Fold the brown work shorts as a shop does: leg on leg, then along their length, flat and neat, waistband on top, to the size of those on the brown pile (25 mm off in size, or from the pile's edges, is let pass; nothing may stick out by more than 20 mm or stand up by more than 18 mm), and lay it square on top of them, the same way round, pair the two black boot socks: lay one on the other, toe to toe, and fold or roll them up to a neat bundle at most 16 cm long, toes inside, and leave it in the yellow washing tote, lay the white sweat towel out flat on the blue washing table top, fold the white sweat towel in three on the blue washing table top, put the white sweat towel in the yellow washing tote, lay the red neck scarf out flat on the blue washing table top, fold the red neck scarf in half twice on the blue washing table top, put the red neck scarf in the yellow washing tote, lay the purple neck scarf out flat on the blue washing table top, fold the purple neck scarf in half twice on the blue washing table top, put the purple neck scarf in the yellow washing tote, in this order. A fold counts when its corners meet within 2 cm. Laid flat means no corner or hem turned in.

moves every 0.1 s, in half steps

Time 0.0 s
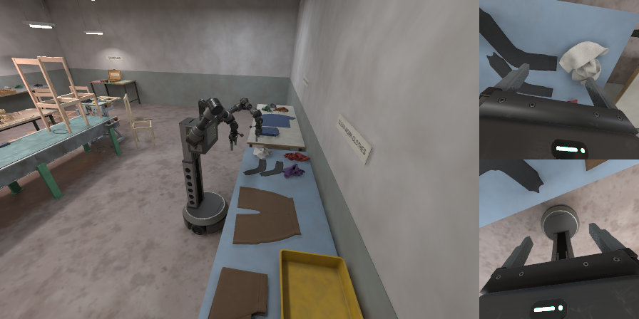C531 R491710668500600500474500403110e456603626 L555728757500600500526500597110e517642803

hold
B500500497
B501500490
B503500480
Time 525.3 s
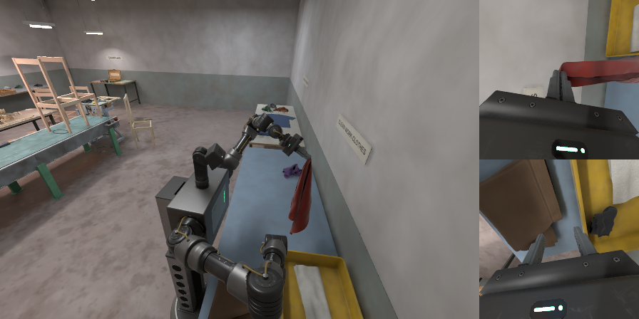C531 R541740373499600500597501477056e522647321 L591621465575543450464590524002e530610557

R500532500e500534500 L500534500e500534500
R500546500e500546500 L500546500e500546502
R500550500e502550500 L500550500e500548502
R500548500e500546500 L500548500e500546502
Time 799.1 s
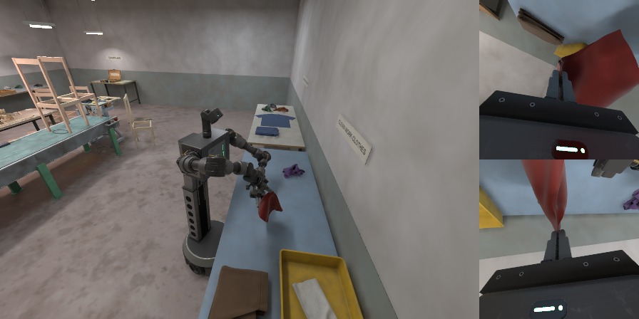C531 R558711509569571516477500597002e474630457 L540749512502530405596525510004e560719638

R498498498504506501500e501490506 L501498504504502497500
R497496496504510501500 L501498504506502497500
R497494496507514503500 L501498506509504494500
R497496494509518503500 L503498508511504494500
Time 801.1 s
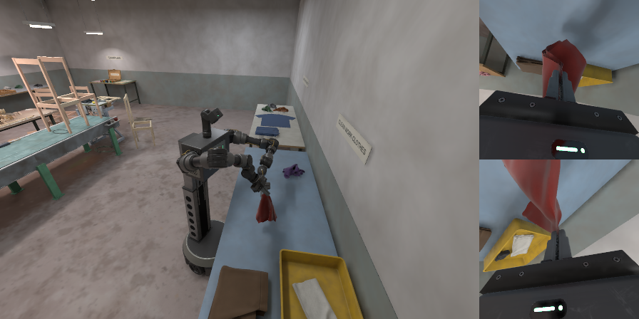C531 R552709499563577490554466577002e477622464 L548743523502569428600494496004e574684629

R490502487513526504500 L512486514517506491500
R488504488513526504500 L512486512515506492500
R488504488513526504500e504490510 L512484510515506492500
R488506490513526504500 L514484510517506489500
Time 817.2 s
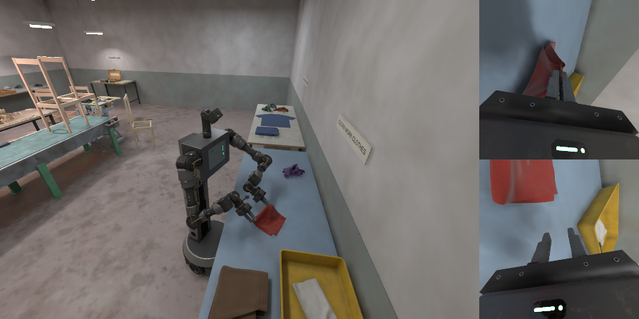C531 R530758488567567469558426466033e432751480 L565766536576550459544413475004e559714611

R506490485502492488500e499368318 L513482492
R495504479503498491500e500362350 L509488494
R490506477503500493500e501380391 L510488496
R490502475501498492500e502402425 L510486496
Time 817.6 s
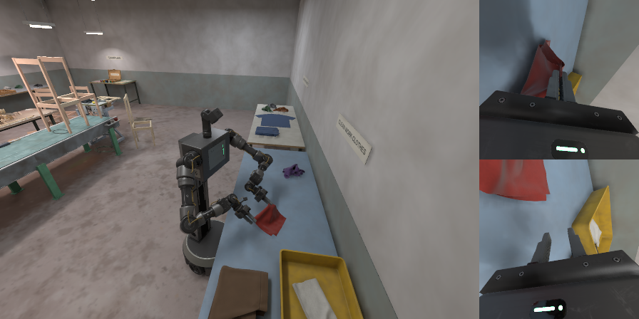C531 R530758484573562471553422466033e432725449 L568764534576550459544413476004e560712611

R491496469502496489500e492426449 L513480492
R489494455501498484500e467460469 L520474489
R492488453502496477500e449484484 L526466486
R497486454506492475500e443484485 L528462483502500502500e508490511
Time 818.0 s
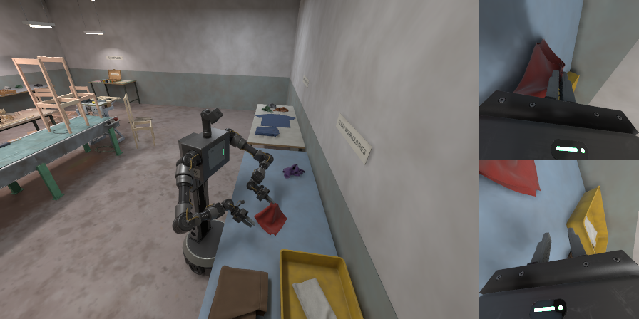C531 R528756476580554473545417466033e426715442 L572758532576550458543413476004e561710611

R502482459510490476500 L526464484e504498512
R505486467511490480500 L524466486504502501500
R508488472509492482500 L522468486
R507490479508494485500 L518474489502502500500e501500506
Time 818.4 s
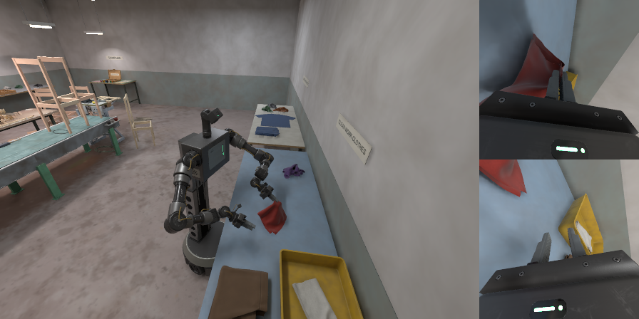C531 R529753468589543482534414463033e418710439 L577751529575552459544415473004e562709612

R506494485506496489500 L513480492502500500500e499506504
R505496491503496493500 L508488497e498504502
R503496495501498496500 L504492497e502496498
Le502498500
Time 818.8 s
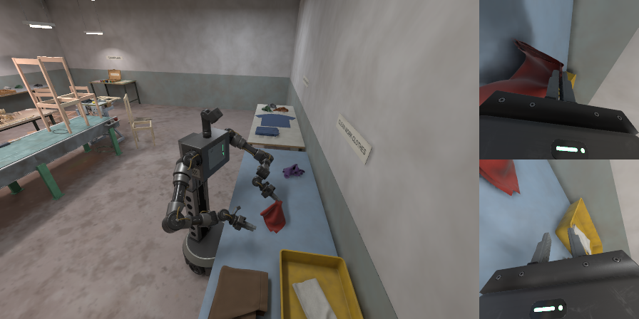C531 R530752466591538486530413461033e416709438 L579749528575552460544415472004e562710613

hold
hold
hold
hold
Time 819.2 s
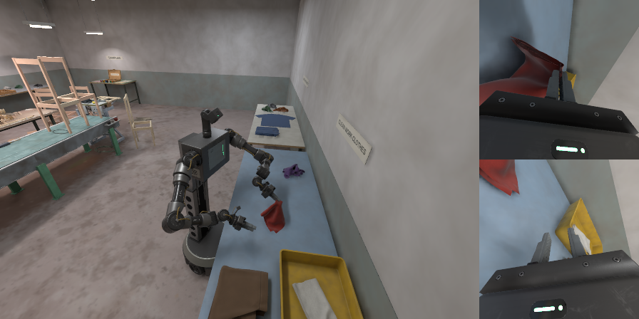C531 R530752466592538486530413461033e416709438 L579749527575552460544415472004e562710613

Re509488493
Re522472486
Re528464483
R500500500e530464485
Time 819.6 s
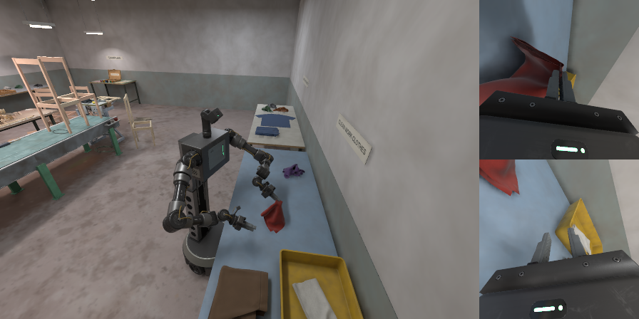C531 R530752466592538486530413461033e419705436 L579748527575552460544415472004e561710613

Re532464487
Re535464488 L498498500500502500500
Re537464490
Re537464492
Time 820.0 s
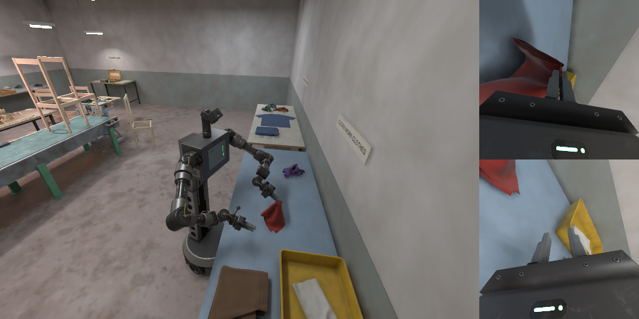C531 R530752466592538486530413461033e426698434 L579748527575553459544415471004e562710613

Re540462494
Re540464496
Re546464499
Re549464500
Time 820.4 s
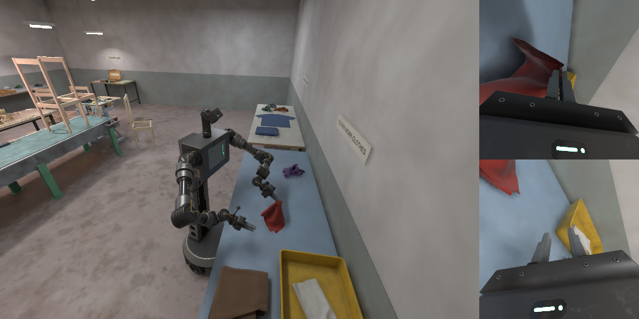C531 R530752466592538486530413461033e435690433 L579748527575553459544415471004e562709613

Re553464504
L500500500
hold
hold
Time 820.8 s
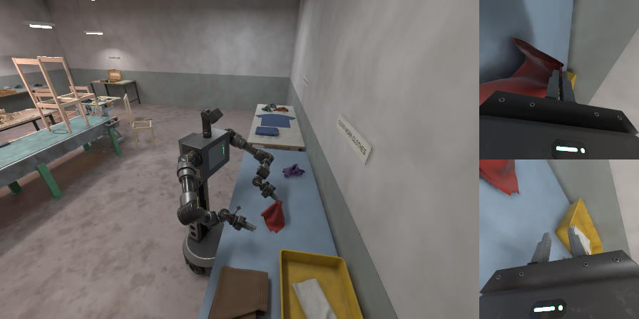C531 R530752466592538486530413461033e442686433 L579749527575553459544415471004e562709613

hold
hold
Le502488488
Le504472473
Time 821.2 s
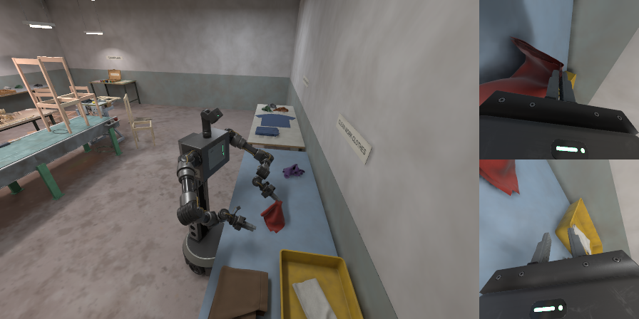C531 R530752466592538486530413461033e442686433 L579749527575553459544415472004e562708612

Le506458465
Le508452464
Le506440463
L500500500e508434460
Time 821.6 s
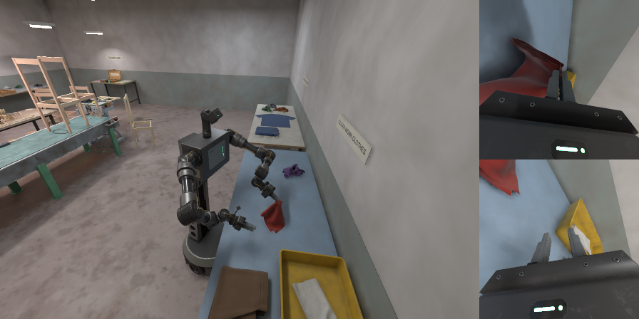C531 R530752466592538486530413461033e442686433 L579748527575552459544415472004e564698605

Le506428461
Le502428459
Le500448472
L500500500
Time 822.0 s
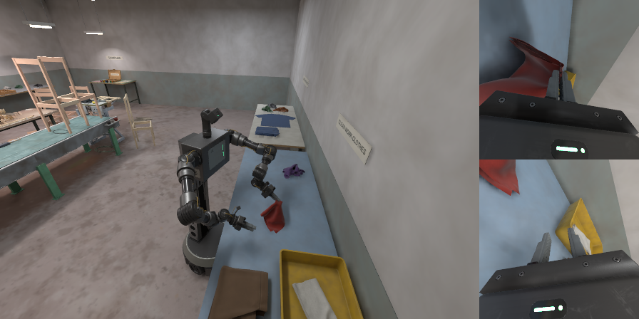C531 R530752466592538486530413461033e442686433 L579748527575552459544415472004e565685598

hold
hold
hold
hold
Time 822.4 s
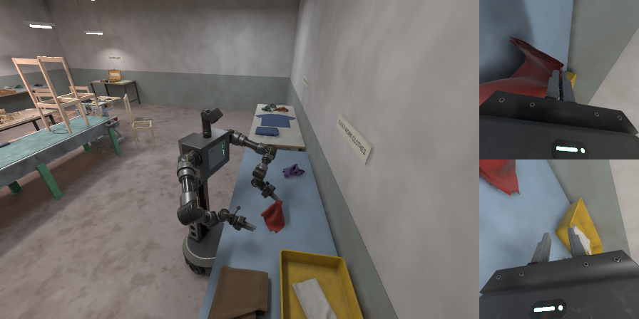C531 R530752466592538486530413461033e442686433 L579748527575553459544415471004e565684598

hold
L500496500e499492496
L502492500500500502500e501480494
L504486497501500504500e501470494
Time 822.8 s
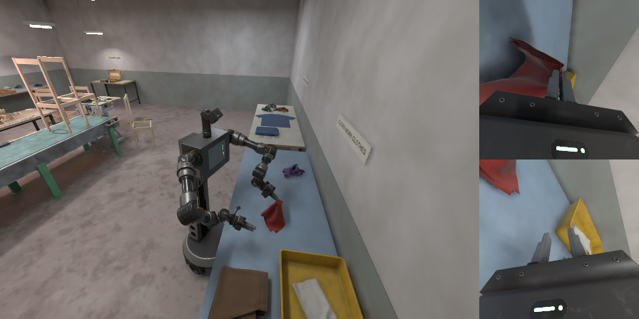C531 R530752466592538486530413461033e442686433 L579748527574553459545415471004e565682597

L504480497503500506500e501464494
L503472495505500507500e500450490
L505466495505500507500e502440489
L505460495506500509500e499430492
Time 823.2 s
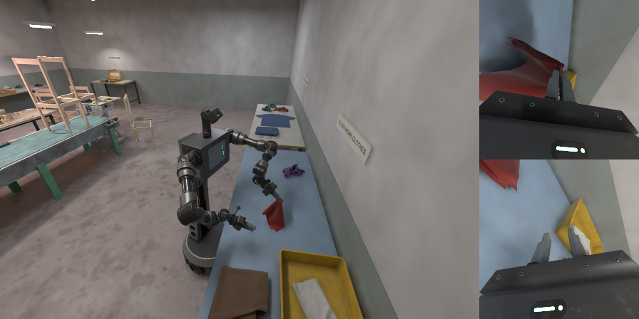C531 R530752466592538486530413461033e442686433 L580742526572557461548418469004e565673595

L505456495506498511500e497428492
L503454495506498511500e493426497
L501454496506500511500e494428501
L499454496506500511500e492430503
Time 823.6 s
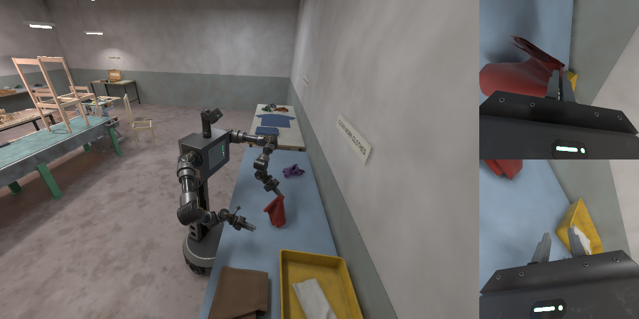C531 R530752466592538486530413461033e442686433 L581734525567564464555423466004e564658594

L498452498506500511500e488424502
L496456501506500511500e486428502
L496454499506500511500e485430504
L496452499506500511500e487444508
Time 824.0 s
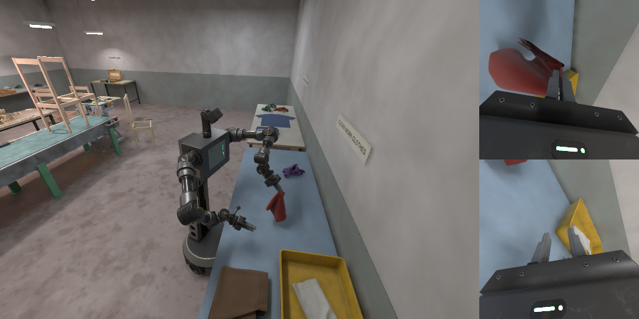C531 R530752466592538486530413461033e442686433 L580724525562571466561429463004e561643594

L494454501506500511500e492458511
L494456501506500511500e494466513
L494460501504500510500e494470511
L492470501503500508500e493474507
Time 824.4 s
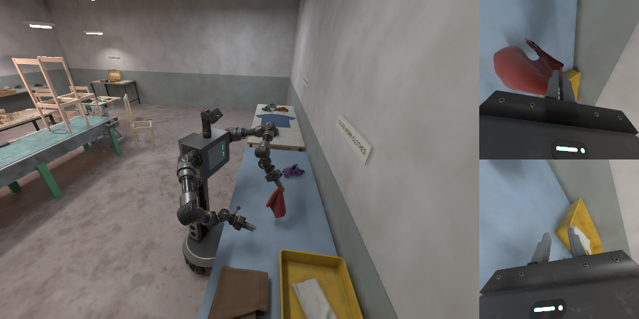C531 R530752466592538486530413461033e442686433 L579715525556577469566436461004e560636597

L494474501503500506500e490472504
L496482501503500504500e488472500
L498488500e488476500
Le494488499
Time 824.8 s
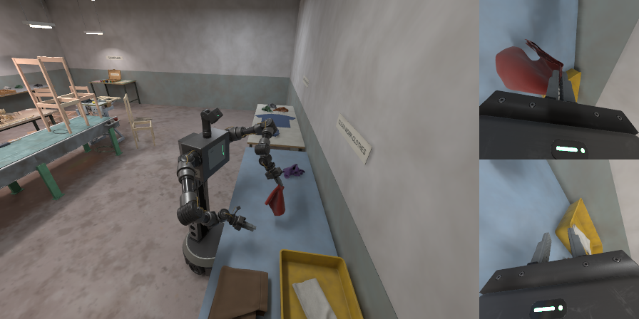C531 R530752466592538486530413461033e442686433 L578711525554579470567438460004e558630597

hold
hold
hold
hold
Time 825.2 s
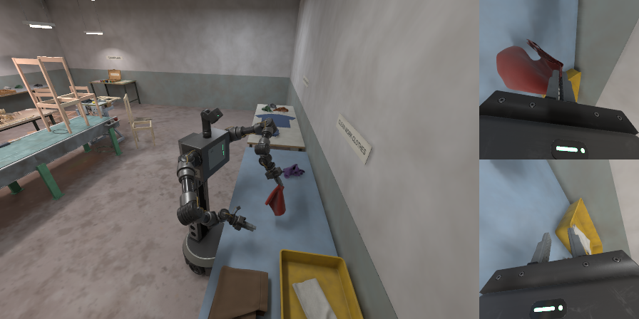C531 R530752466592538486530413461033e442686433 L578711525554579470567438460004e557630597

hold
R500498500502498502500
R500498502504498501500
R501494504509496503500e485488494
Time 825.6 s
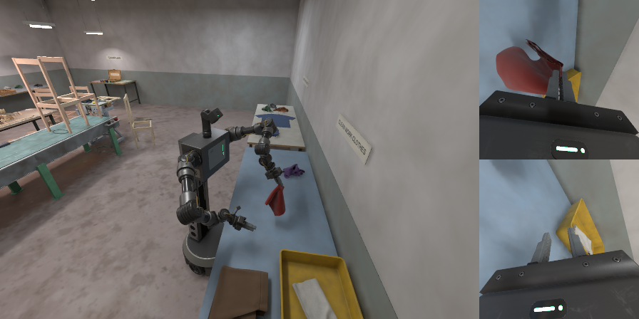C531 R530752466591539488531414459033e441685433 L578711525554579470567438460004e557630597

R503492506513494504503e476484492
R503488506517492505500e470474489
R504488510522490509500e468472489
R504484514526488510500e472468490
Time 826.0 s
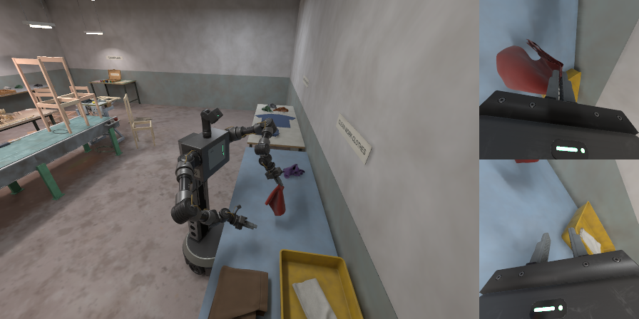C531 R531750468590544498537422450036e436681431 L578711525554579470567438460004e557630597

R506482515528486512500e474470492
R507482517530486511500e477476494
R507482519532486513503e479482495
R509482521534484513500e489486498
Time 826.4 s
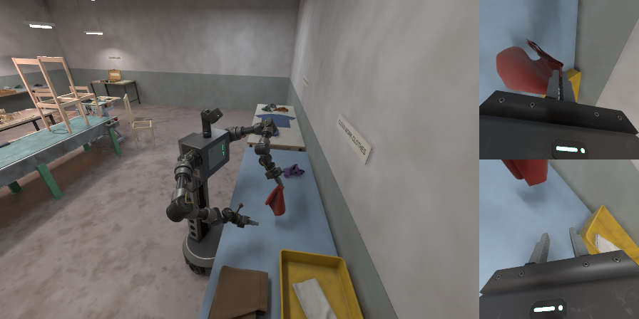C531 R533746472585549518548438439039e431676430 L578711525554579470567438460004e557630597

R510484523534484513500e494496499
R510486523534484513500
R510486525534484513500
R510488527532484513500
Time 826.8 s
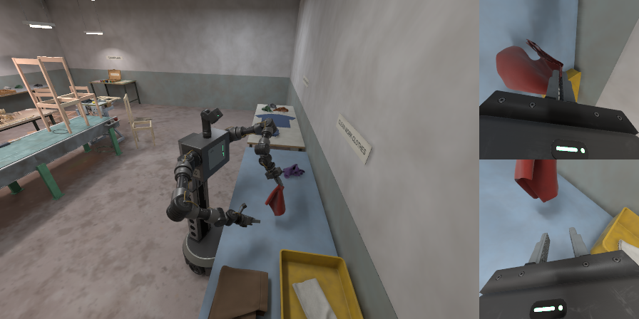C531 R535743476578549539560459432039e431674430 L578711525554578470567438460004e557630597

R512492526532486513503
R512494526534486513500
R512496526534484511504
R513494528532484511500
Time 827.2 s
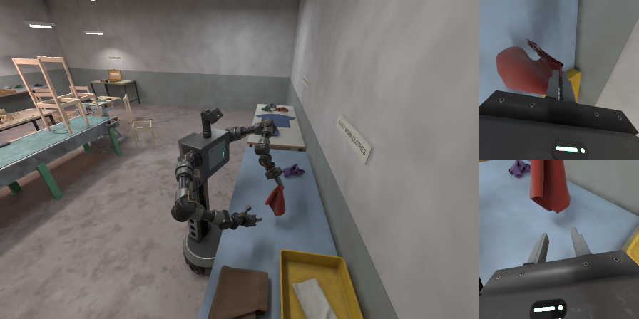C531 R537742482569544558570481432043e436676431 L578711525554579470567438460004e557630597

R513496530532484513500
R516496534534486513500
R518498534534486511500
R518496536532486511500
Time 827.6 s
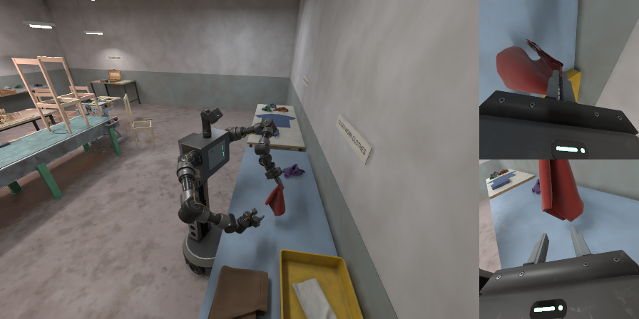C531 R541741489558533574578504438043e443681433 L578711525554578470567438460004e557630597

R518494538532486511503
R520494539532486511500
R520496537532486511504
R519496533528488510500
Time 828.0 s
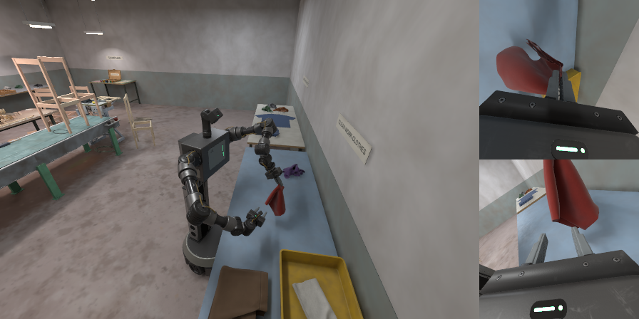C531 R545740496547519586583524449047e452689437 L578711525554579470567438460004e557630597

R515496530524490508500
R512496524519492505500
R509496519515494506500
R508498513511496504500
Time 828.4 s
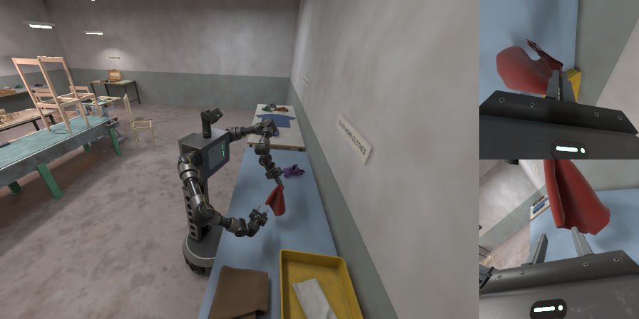C531 R547740501542510590584533457047e457696442 L578711525554579470567438460004e557630597

R506498509506496501500
hold
R500498502502500500500
hold
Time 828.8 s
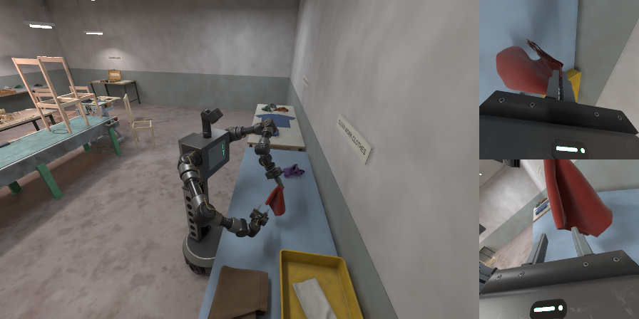C531 R548740502541508591584535459047e458698443 L578711525554579470567438460004e557630597

hold
hold
R501500504
R504502510500500500497
R507502519
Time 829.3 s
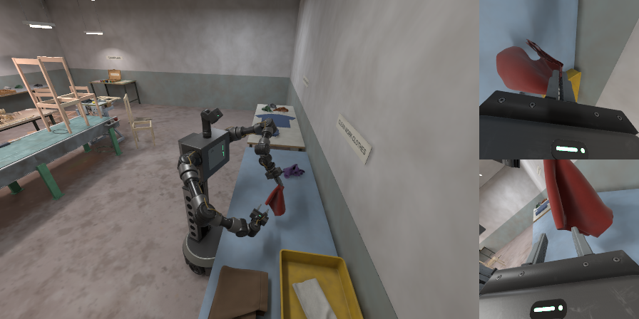C531 R548740502541507591584535459045e458698443 L578711525554579470567438460004e557630597

R512502526500500500494e518496509
R516502534
R518504538
R516504538
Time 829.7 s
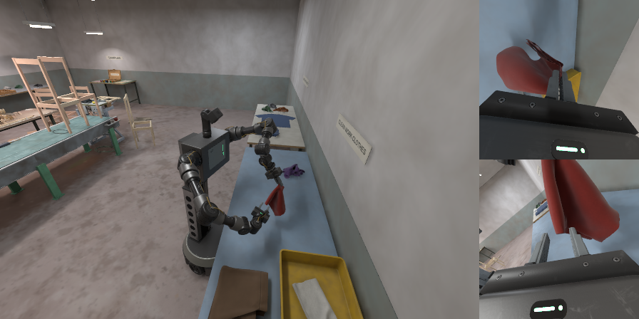C531 R551740509541507591584535459039e462699445 L578711525554579470567438460004e557630597

R513504532498500500497
R510502523
R506500511
R503500506
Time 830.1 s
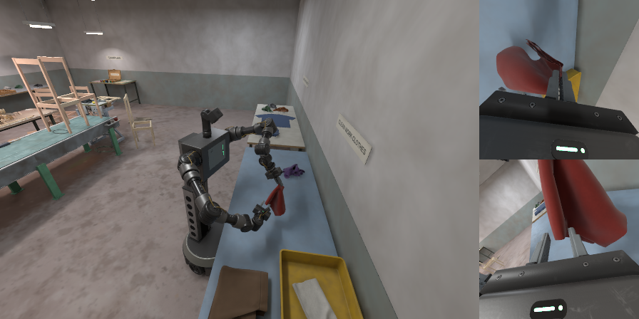C531 R554741514541508591584535459036e465699447 L578711525554579470567438460004e557630597

hold
hold
R498500500500500500490
hold
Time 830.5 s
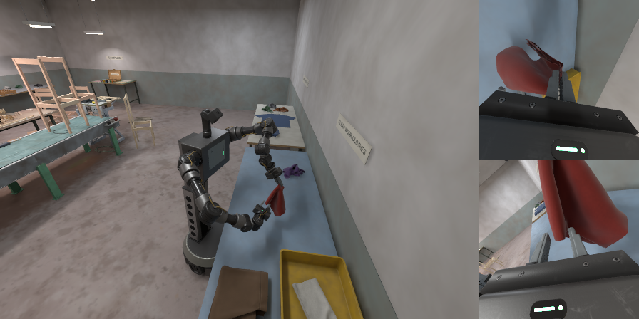C531 R554741514541508591584535459034e465700447 L578711525554579470567438460004e557630597

hold
R500498500
R500498500500500500492
hold
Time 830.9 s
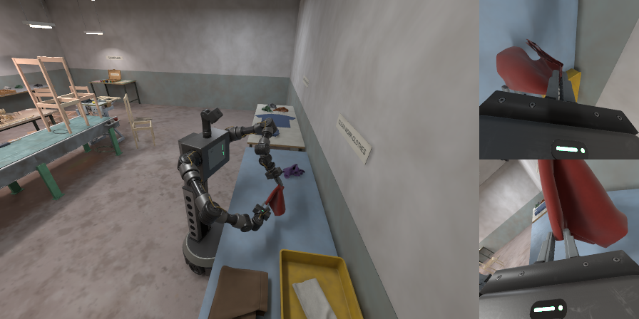C531 R554741514541508591584535459018e465699447 L578711525554579470567438460004e557630597

R500500500500500500494
hold
R500500500500500500493
R500500500500500500493
